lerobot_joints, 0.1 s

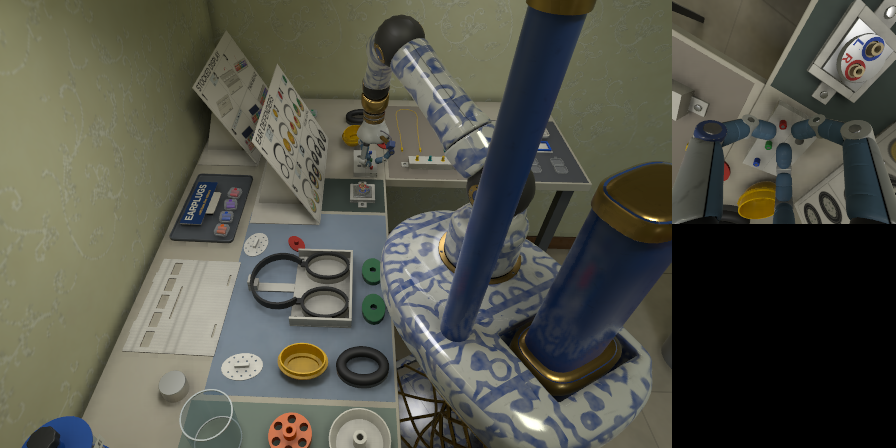R joints -8 58 -24 84 29 44 -89, 592 -69 41, 0 0 -100, 46 89 0, 20, tips 0 -18 132, 15 9 133, -15 9 132. Torso joints 594. Base. Camera -355 527 843, 65 -33 -69, -45 -89 0
{"j1.pos": -8.2, "j2.pos": 58.2, "j3.pos": -23.8, "j4.pos": 84.0, "j5.pos": 29.3, "j6.pos": 43.9, "j7.pos": -89.3, "grip.pos": 14, "thumb_x.pos": 0.0, "thumb_y.pos": -18.0, "thumb_z.pos": 132.4, "index_x.pos": 15.5, "index_y.pos": 8.6, "index_z.pos": 132.6, "middle_x.pos": -15.4, "middle_y.pos": 8.8, "middle_z.pos": 132.5, "t1.pos": 594.0, "forward.pos": 0.0, "left.pos": 0.0, "turn_left.pos": 0.0}

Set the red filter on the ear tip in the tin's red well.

{"j1.pos": -8.1, "j2.pos": 58.5, "j3.pos": -23.9, "j4.pos": 83.6, "j5.pos": 29.3, "j6.pos": 44.2, "j7.pos": -89.1, "grip.pos": 14, "thumb_x.pos": 0.0, "thumb_y.pos": -18.2, "thumb_z.pos": 132.4, "index_x.pos": 15.6, "index_y.pos": 8.5, "index_z.pos": 132.5, "middle_x.pos": -15.4, "middle_y.pos": 8.9, "middle_z.pos": 132.4, "t1.pos": 594.0, "forward.pos": 0.0, "left.pos": 0.0, "turn_left.pos": 0.0}
